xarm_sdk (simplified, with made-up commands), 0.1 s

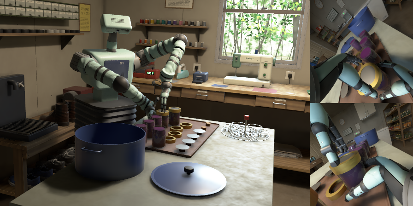R 484 57 44, 91 23 -34, 24 -97 0, 81, tips 13 -10 103, 20 88 105, 6 88 106. L 494 62 124, 0 -1 -100, -75 66 -1, 81, tips 13 10 104, 20 -88 104, 5 -88 106. Base. Camera 1834 -1163 571, -74 64 -23, 65 76 5
right.set_servo_cartesian([483.8, 56.7, 43.5, -179.6, -70.1, 13.7])
right.set_gripper_position(850)
right.move_thumb(13.1, -9.8, 103.5)
right.move_index(20.4, 87.7, 104.6)
right.move_middle(5.6, 88.3, 105.7)
left.set_servo_cartesian([493.8, 61.6, 123.6, -179.5, -0.2, -131.6])
left.set_gripper_position(850)
left.move_thumb(13.1, 9.6, 103.5)
left.move_index(19.8, -88.0, 104.4)
left.move_middle(4.9, -88.4, 105.5)
base.move(0.0, 0.0, 0.0)

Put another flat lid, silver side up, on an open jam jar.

right.set_servo_cartesian([448.4, 47.9, 47.8, -179.8, -70.1, 13.8])
right.move_thumb(12.5, -10.6, 102.9)
right.move_index(20.5, 87.7, 104.6)
left.set_servo_cartesian([496.5, 73.4, 167.4, -179.6, -0.3, -127.1])
left.move_thumb(13.1, 5.6, 104.5)
left.move_index(19.9, -85.0, 105.4)
left.move_middle(5.9, -86.4, 105.5)
base.move(0.0, -0.1, 0.0)
